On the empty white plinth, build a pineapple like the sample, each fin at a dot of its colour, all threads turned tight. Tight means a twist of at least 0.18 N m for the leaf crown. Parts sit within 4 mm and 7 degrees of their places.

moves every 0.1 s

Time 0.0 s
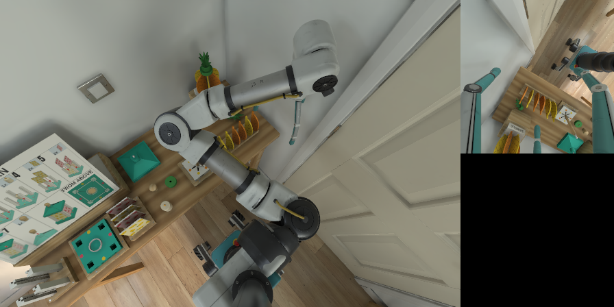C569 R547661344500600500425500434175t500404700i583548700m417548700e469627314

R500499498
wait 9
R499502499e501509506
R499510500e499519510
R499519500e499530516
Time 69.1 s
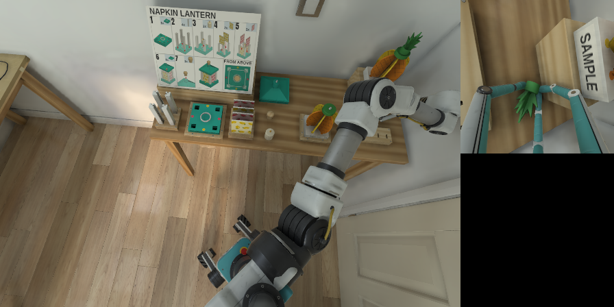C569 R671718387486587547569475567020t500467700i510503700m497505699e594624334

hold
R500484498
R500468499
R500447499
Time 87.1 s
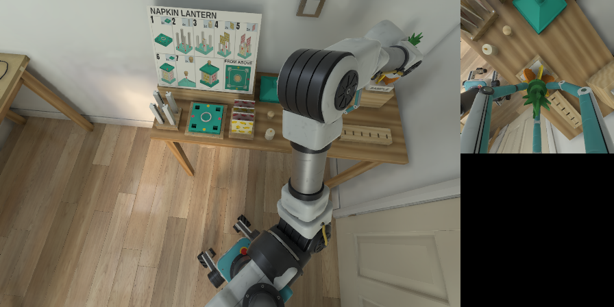C569 R598677365500600500598500519044t500472700i525514699m475514700e536571304

R501498497500504500500t500513500i490494500m511494500
R500498497500508500500t500503499i496498499m504498499
R500498498500527500500t500507497i491495496m509495496
R500499498500549500500t500513495i483490493m516490493
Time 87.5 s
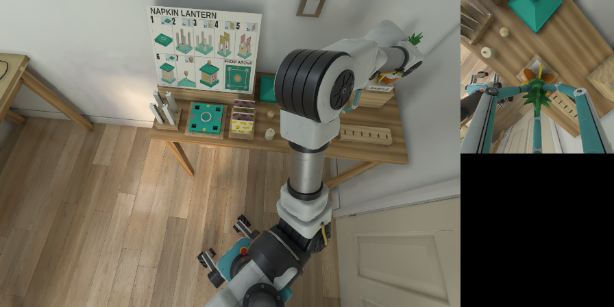C569 R598677365500600500600500508027t500480699i518510699m484510699e534572305

R500499499500566500500t500517494i480489492m518488492
R500498498500573500500t500514496i484491495m514490495
R500498499500575500500t500510497i487493496m510491496
R500498499500576500500
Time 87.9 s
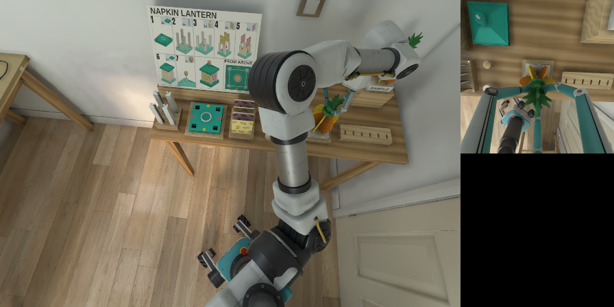C569 R599677364500600500577500436025t500481699i517510699m485510699e524582314

R500498499500577500500
R500498499499577499500
R500498498499577499500
R500498498500577500500
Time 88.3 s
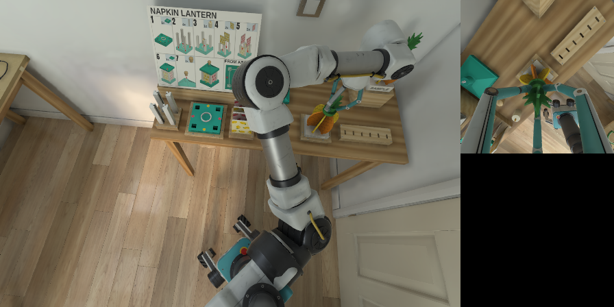C569 R599677365500600499502499400025t500481699i517510699m484510699e516595323

R500498498500577500500
R500498498500577500500
R500498499500577500500m510490496
R500498498500577499500
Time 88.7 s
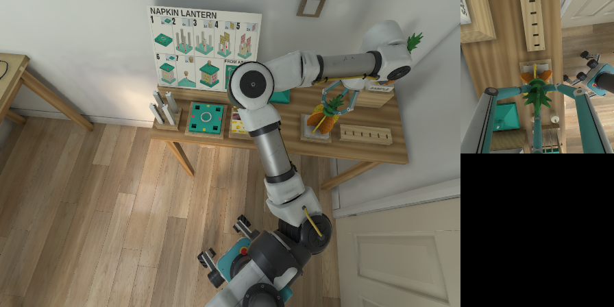C569 R598677364499600500425499434025t500481699i517510699m484510699e513607330

R500498498499576500500
R500498498499576500500e501534517
R500498498500577500500e504523512
R500498498500577500500e502516508
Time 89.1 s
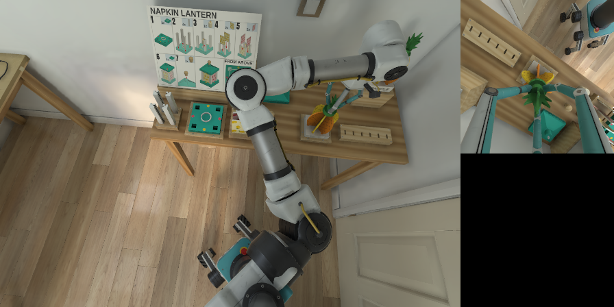C569 R598677364500600500401500514025t500481699i517510699m484509699e512618335

R500498498500577500500e504508505
R500498498500577500500i488492496m510490496e502507504
R500498498499577500500t500512496i486490495m512488495e504498501
R500498498499577500500t500514496i484489494m514487494e504503503
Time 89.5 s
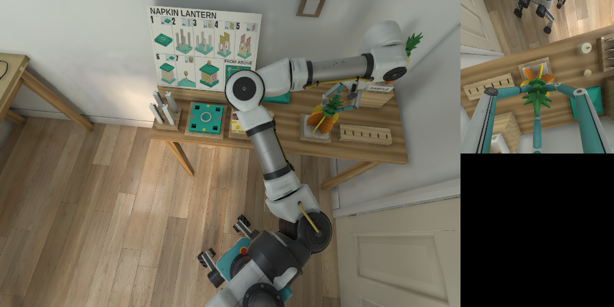C569 R598677364500600500446500584025t500481699i517510699m484509699e512619335

R500498498499577500500t500516495i482488493m516486493e503501502
R500498498500577499500e503505503
R500498498500577499500e502498500
R500498498500577500500
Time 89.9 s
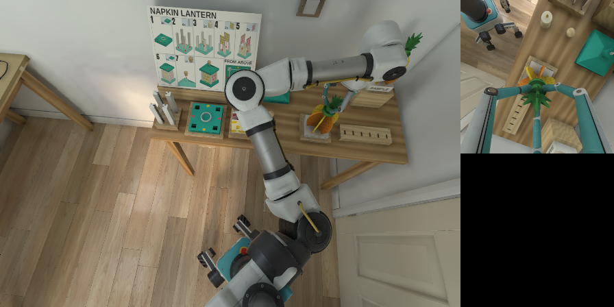C569 R598678365500600500529500596025t500480699i516509699m484509699e511620335

R500498498500577500500e504516508
R500498498500573500500
R500498499500553500500
R500498498500530500500t500513496i486490494m512488494
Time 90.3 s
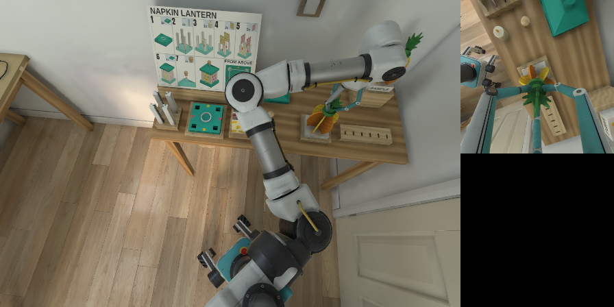C569 R599677364500600500589500546025t500481699i516509699m484509699e512625337

Rt500510497i489492496m509490496
Rt500511497
hold
Ri490492496
Rt500506498i495496498m505495498
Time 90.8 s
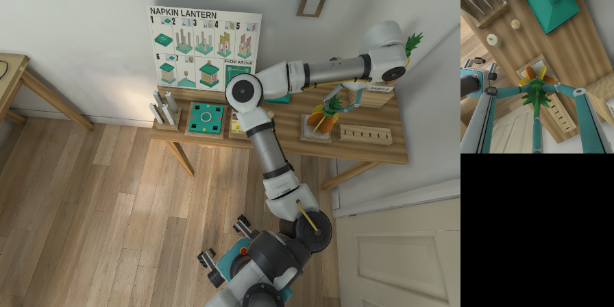C569 R599677364500600500593500536025t500480699i516509699m484508699e512626338

R499498498500498500500t500500499i499500500m500500501
R499498498500497500500t500499500i501500500m499500500
R499498498500496500500t500498500i501501500m499501500
R500498498500483500500t500498500i502501500m498501499
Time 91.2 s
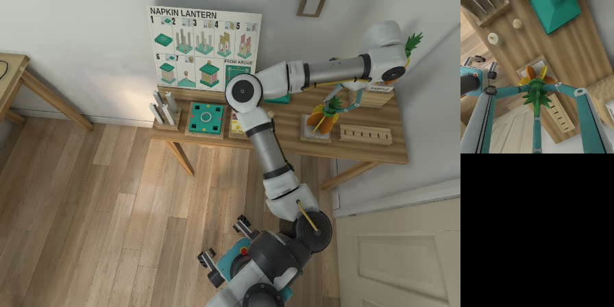C569 R598677364500600500592500540030t500478699i519511699m482510699e512626338

R500498499500462500500t500497500i502501500m498501500e501484495
R500498499500442500500t500494500i507503500m493504500
R500498498500430501500
R500499498500425501500
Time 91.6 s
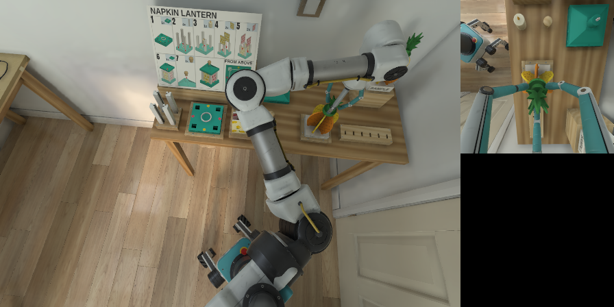C569 R599677364500600499551501586043t500472699i525514699m476513699e512619335

R500499498501423500500t500498500m498502500e504468487
R500498499501423500500t500499501
R499498499501423500500e507465484
R500498499500423500500
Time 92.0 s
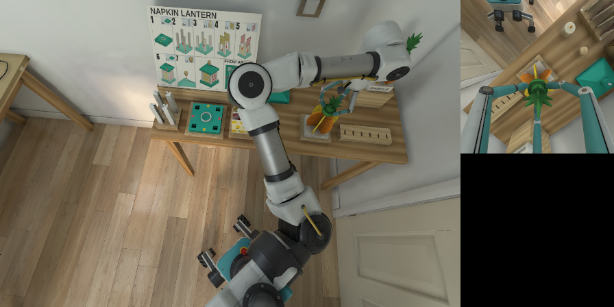C569 R598677365499600500468500595046t500471700i526514699m475515699e513608330

R499499499500423500500
R500498498501423500500e513466482
R500498498501423500500
R500498498501423500500e520463479
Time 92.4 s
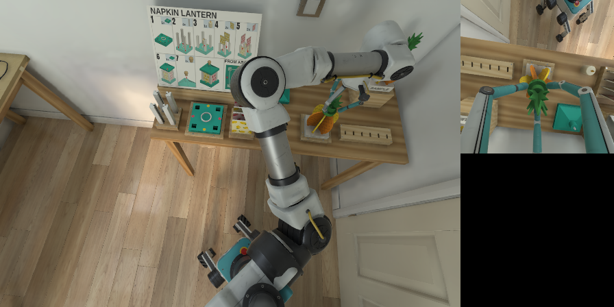C569 R599677364499600500407499537046t500471700i526514699m475515699e516596324

R500498499501423500500
R499498499501424500500
R500498499501424500500e528466477
R499498499501423500500
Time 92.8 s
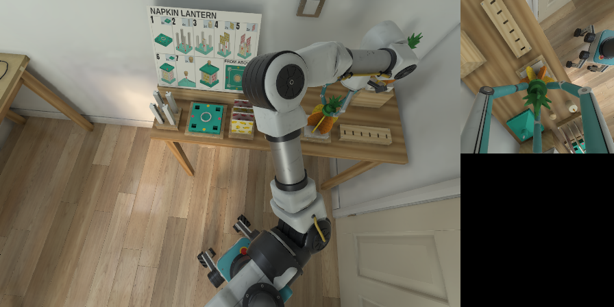C569 R598678365499600500412499453046t500471700i526514699m475515699e523584316

R500498499501423500500e523478484
R500498498501423500500e514490493
R500499499501423500500e506499500
R499499499500423500500e503502503
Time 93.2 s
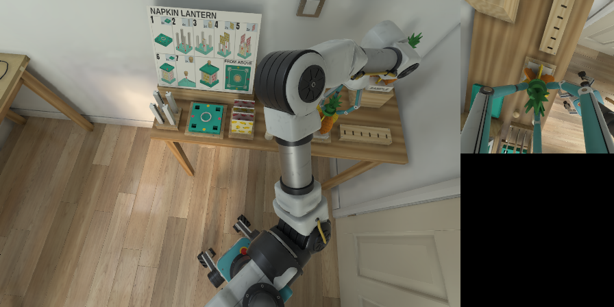C569 R598677365499600500468500405046t500471700i526514699m475515699e528578311

R500499498501423500500e502503504
R500498498501423500500e502502504
R500498498501423500500e503502504
R500498499500423500500e502503505
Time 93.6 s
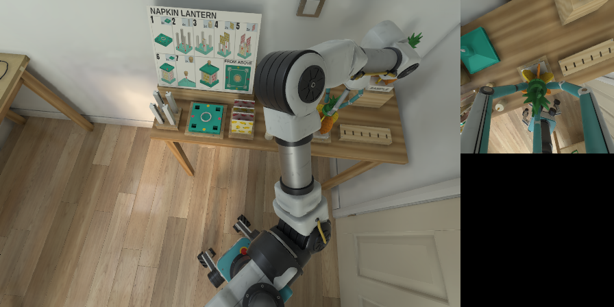C569 R598677365500600500560500420046t500471700i526514699m475515699e528578311

R500499498500423500500e510496499
R499499498500423501500
R500499498500424501500
R500498498501436501500
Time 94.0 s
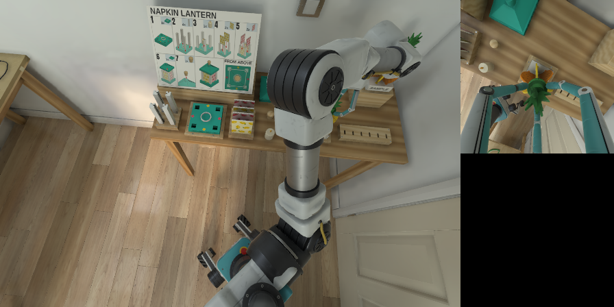C569 R598678365500600499600500494046t500471700i526514699m475515699e532574307

R500498499501459500500
hold
hold
hold
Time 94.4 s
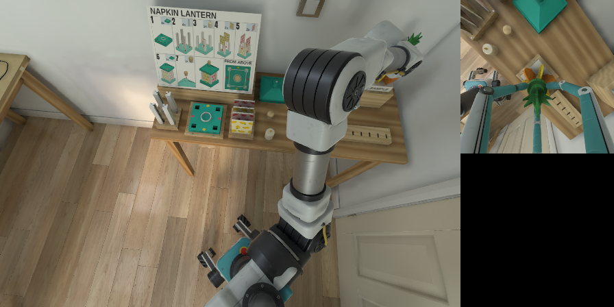C569 R598678365500600500598500519046t500471700i526514699m475515699e538570303

hold
R500499498500501500500t500503500i498499501m501499501
R500499498500503500500t500509500i493497501m506496501
R500499498500504500500t500513500i490495500m510494500
R500499498500509500500t500506500i490494500m511494500
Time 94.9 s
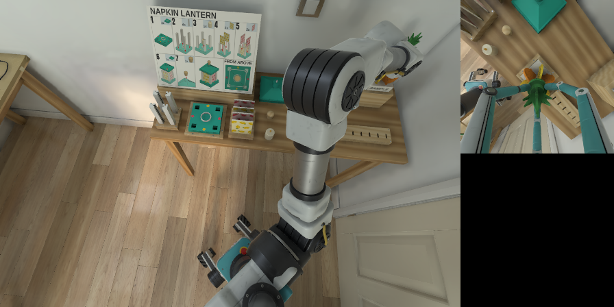C569 R598678365500600500599500517032t500479700i520512700m480512700e538571303

R500499498500527500500t500504498i494496498m506497498
R500499499500549500500t500509496i488493495m510494496
R500499499500565500500t500517494i480490492m516490493
R499498499500573500500i479490492m516489493
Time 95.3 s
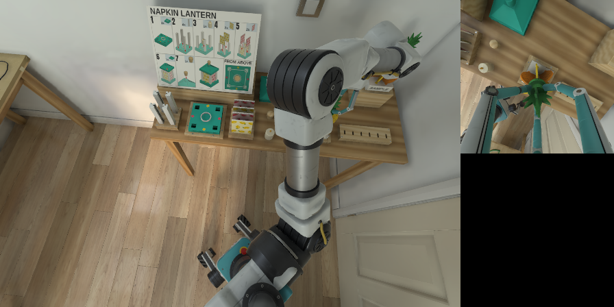C569 R598678365500600500596500474025t500481699i517509699m484509699e531575308

R500498498500576500500
R500498498500577499500i480489492
R500498499499577499500m516490493
R500498499499576499500
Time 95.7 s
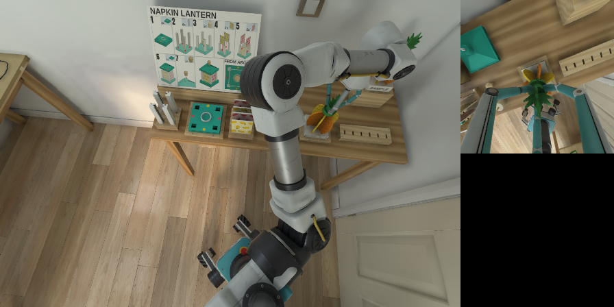C569 R598678365500600500543500410025t500482698i517510699m484509699e520587317

R500498499500576500500
R500498498500577500500
R500498498500577500500
R500498498500577499500
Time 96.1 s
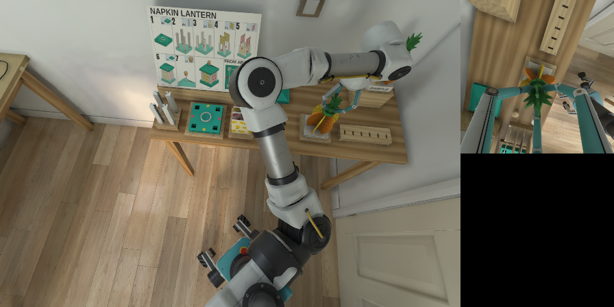C569 R598678365499600500460500409025t500482698i517510699m484509699e514599326

R500498498499577499500
R500498498499577500500
R501498498500577500500
R501498498500577500500e503534518
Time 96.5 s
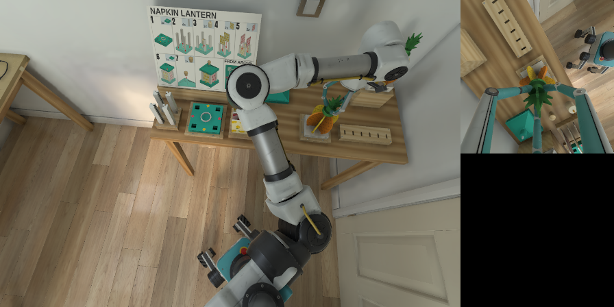C569 R598678365500600500408500461025t500482698i517510699m484509698e512612332

R500498498500577500500
R500498498500577500500e503519510
R500498498500577500500e504515508
R499498498500577500500t500514496i480488492e503504503
